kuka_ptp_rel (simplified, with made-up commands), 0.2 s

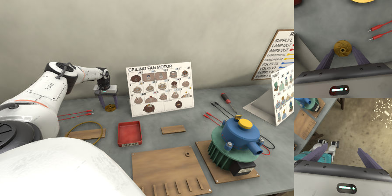R joints -9 134 43 101 -40 103 -142, 335 -286 465, 0 0 -100, 0 -100 0, 128. L joints 78 69 -116 36 -62 58 -170, 404 735 14, 9 10 -99, -74 67 0, 75. Torso joints 374. Base. Head 48 36. Camera 129 65 578, 54 60 -59, 74 -67 0

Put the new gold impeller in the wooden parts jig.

R: PTP_REL {A1 0.12, A2 -0.24, A3 -0.08, A4 0.10, A5 -0.09, A6 0.06, A7 -0.05}
L: PTP_REL {A1 5.61, A2 2.69, A3 -0.56, A4 4.08, A5 -4.74, A6 2.56, A7 2.54}
L: GRIP(65.1)
